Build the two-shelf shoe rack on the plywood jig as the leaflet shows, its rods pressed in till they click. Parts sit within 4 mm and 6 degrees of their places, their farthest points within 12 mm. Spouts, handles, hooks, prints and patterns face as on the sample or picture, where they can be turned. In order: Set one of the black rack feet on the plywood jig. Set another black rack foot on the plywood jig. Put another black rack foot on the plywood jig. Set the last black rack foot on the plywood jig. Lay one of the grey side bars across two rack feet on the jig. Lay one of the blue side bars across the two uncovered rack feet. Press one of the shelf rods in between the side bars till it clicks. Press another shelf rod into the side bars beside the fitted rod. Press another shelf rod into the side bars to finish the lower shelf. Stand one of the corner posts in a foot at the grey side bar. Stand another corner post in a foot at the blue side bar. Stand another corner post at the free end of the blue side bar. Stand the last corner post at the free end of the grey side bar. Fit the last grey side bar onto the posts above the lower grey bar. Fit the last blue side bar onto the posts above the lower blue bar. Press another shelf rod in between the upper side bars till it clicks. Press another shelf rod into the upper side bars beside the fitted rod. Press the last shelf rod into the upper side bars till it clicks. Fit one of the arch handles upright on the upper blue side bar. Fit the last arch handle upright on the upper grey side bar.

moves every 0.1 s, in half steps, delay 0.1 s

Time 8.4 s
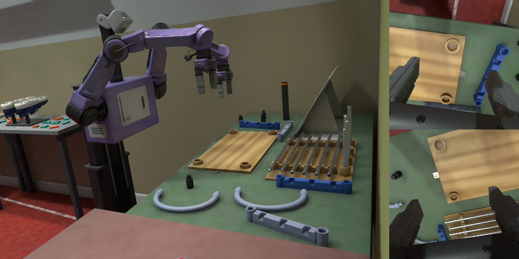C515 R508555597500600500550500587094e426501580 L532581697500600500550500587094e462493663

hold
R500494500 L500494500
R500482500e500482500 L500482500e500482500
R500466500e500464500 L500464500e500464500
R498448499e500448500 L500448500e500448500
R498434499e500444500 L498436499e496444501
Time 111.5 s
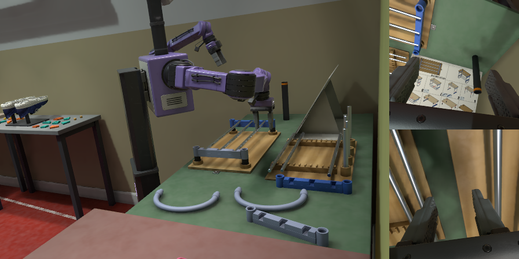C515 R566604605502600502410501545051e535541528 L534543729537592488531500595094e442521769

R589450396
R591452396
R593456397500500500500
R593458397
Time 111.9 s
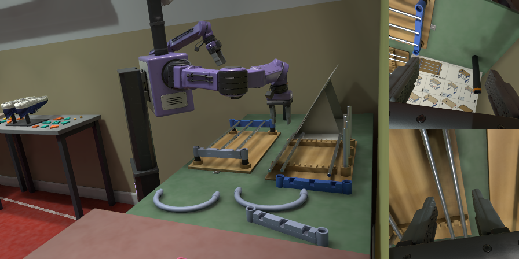C515 R581596588501600502410500544051e528537522 L534543729537592488531500595094e442521769

R593462395e496498499
R592466392e501502502
R590470392
R586474389498500499500
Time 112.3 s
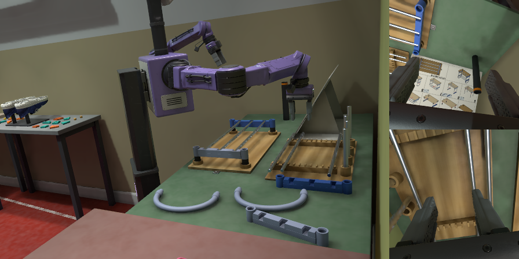C515 R597589570501600502410500544051e527536521 L534543729537592488531500595094e442521769

R585478384
R580482381
R575488377498500499500
R569492378e535504532
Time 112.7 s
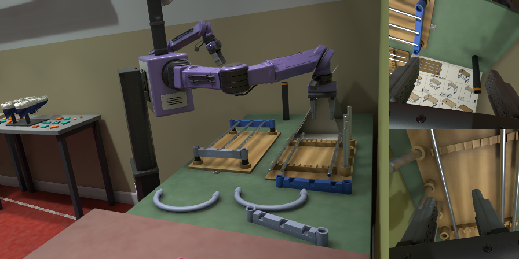C515 R611586551501600502410500544051e530536524 L534543729537592488531500595094e442521769

R557494391
R543498412496500501500
R525500445
hold
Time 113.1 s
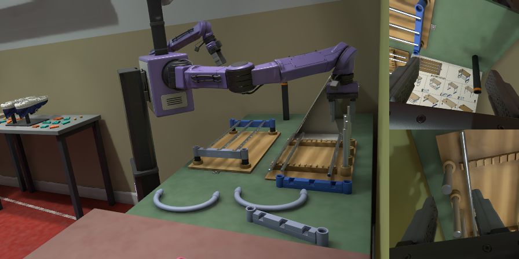C515 R620585533500600502410499544051e536536529 L534543729537592488531500595094e442521769

hold
hold
hold
hold
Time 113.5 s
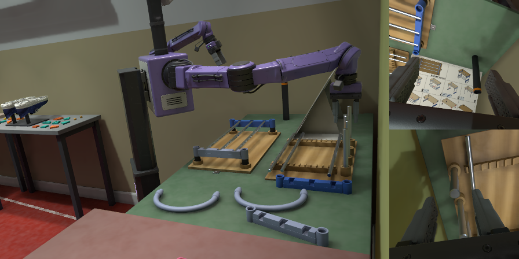C515 R621585531500600500410500544051e537536530 L534543729537592488531500595094e442521769

R500528500500502500493
R498556499
R498584499
R500596500
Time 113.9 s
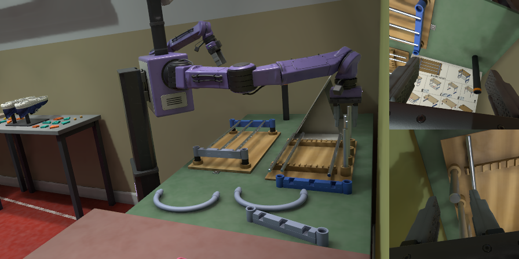C515 R621590531500600500411500545044e537537530 L534543729537592488531500595094e442521769

R500598500
R500592500e502532507
R500574500e500532508
R498554499e500524506
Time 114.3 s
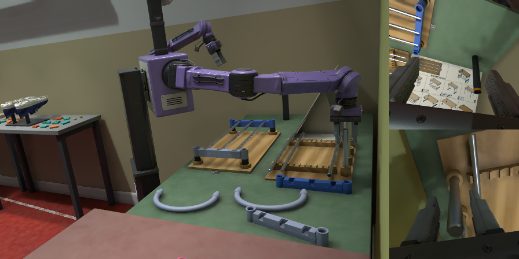C515 R621606531500600500411500545044e537541531 L534543729537592488531500595094e442521769

R499530502
hold
hold
hold
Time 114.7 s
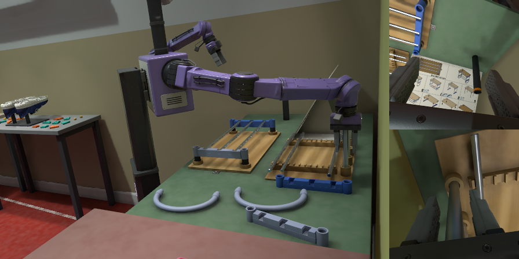C515 R621612531500600500411500545044e538544532 L534543729537592488531500595094e442521769

R500498500500500500460
R500498500500500500460
R500498500500500500469
R500500500
hold
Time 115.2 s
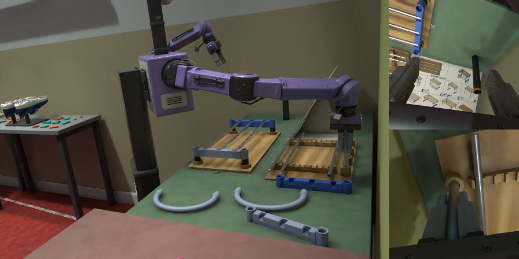C515 R621611531500600500411500545016e538544532 L534543729537592488531500595094e442521769

hold
R500476500
R500448500
R500416500
R498398499
R496396499
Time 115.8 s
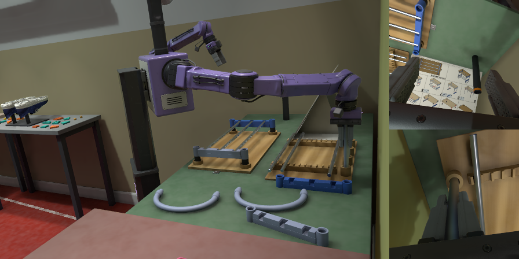C515 R621603531500600500411500545016e537540531 L534543729537592488531500595094e442521769

R496408499498500501500
R498430501499500502500
R502452501500500500500
R502474501
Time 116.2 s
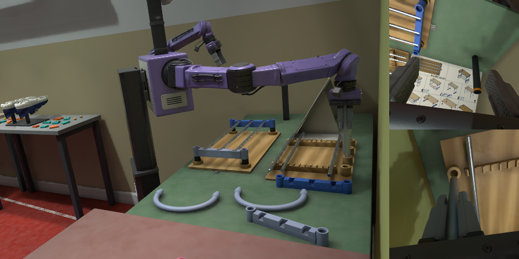C515 R620589531500600500411500545016e537536530 L533543729537592488531500595094e442521769

hold
R500496500
hold
hold
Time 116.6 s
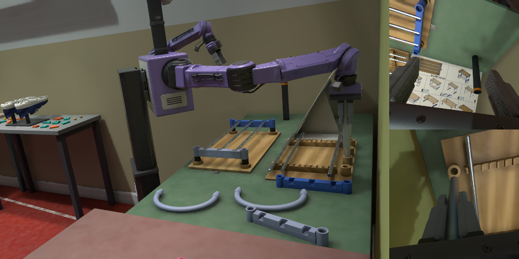C515 R621586531500600500411500545016e537535530 L534543729537592488531500595094e442521769

B496500502
B485500510
B470499523
R492494498 B456498540
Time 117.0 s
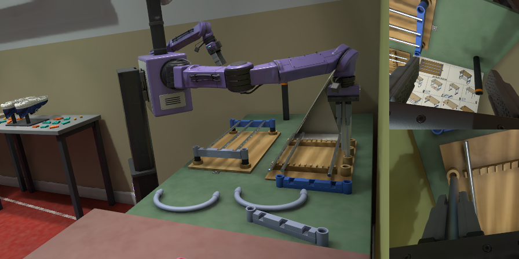C515 R618587529499600500411499545016e534535529 L532543728536592487532500595094e440521768

R489490503 L482494499 B447497549
R490490506 L484496504 B445496548
B449496545
B458496536
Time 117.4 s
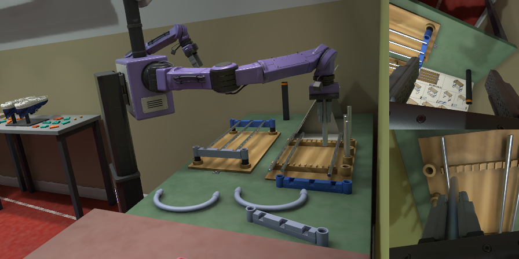C515 R605585542501600500406501535016e524535531 L497542730538592492521500598094e407521761

R509508496 B472497524
L511502499 B488497511
R506506500 L512504501
hold
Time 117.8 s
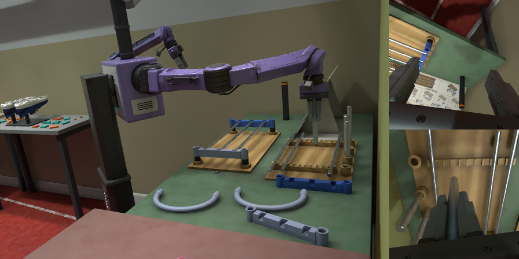C515 R601585549501600500404500529016e519535534 L481542729539592494515500599094e385521754

R502502501
hold
hold
hold
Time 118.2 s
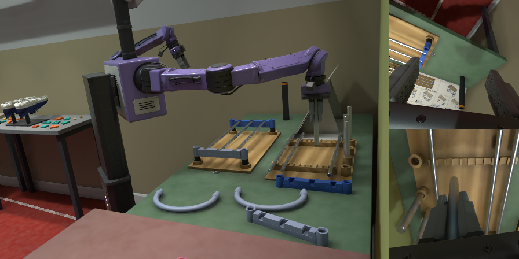C515 R601586549500600500404500530016e519535534 L483543729538592494515500599094e386521754

hold
hold
hold
hold
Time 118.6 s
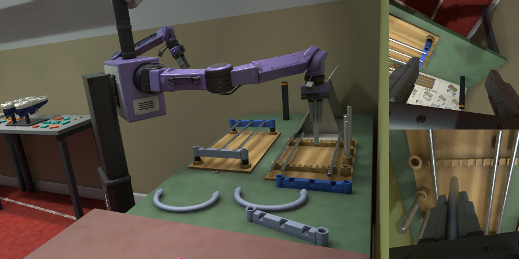C515 R601586548500600500405500530016e519535533 L483543730538592494515500599094e386521754

hold
R476490510500502500500 B500500500
R452480522499506502500
R422468535
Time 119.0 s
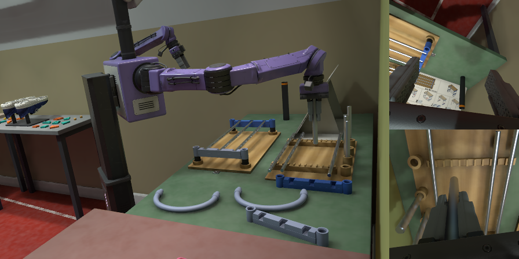C515 R598585550500600500405500531016e516535530 L483543729538592494516500599094e386521754

R399460545501508504500
R383458549501508504500
R374464551501508504500
R372472550501508504500
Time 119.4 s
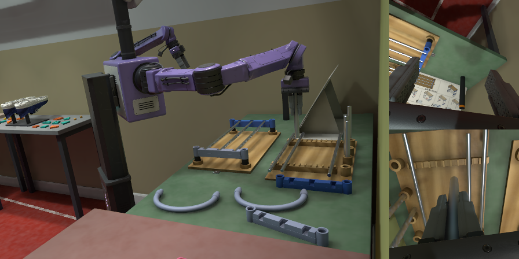C515 R581578557500600500406500535016e507533520 L483543729538592494516500599094e386521754

R370478550
R369486547501508502500
R368492545
R368498543500508500500
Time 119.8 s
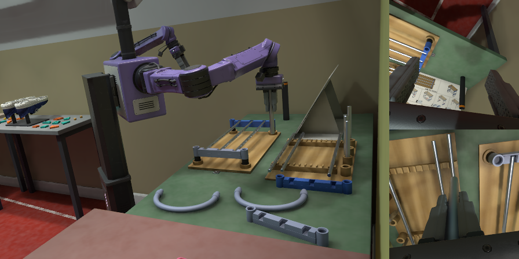C515 R559575565499600500408499539016e496533512 L483543729538592494516500599094e386521754

R371502539500508500500
R389504534501510498500
R412506528502508501500
R444504516502506501500
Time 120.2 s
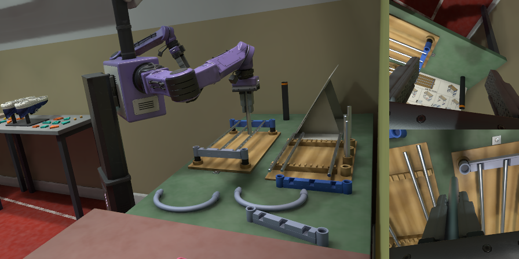C515 R542576571501600500410501543016e489533508 L483543729538592494516500599094e386521754

hold
hold
R498500501
hold
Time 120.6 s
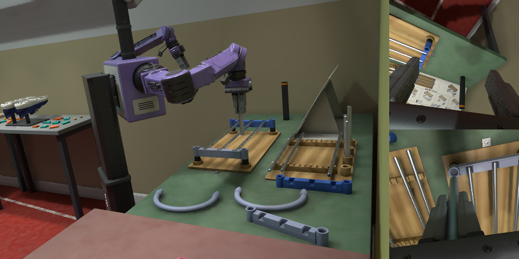C515 R537576572500600501410500544016e485534506 L483543729538592494516500599094e386521754

hold
R499520502
R501542502
R502560501
R502564501
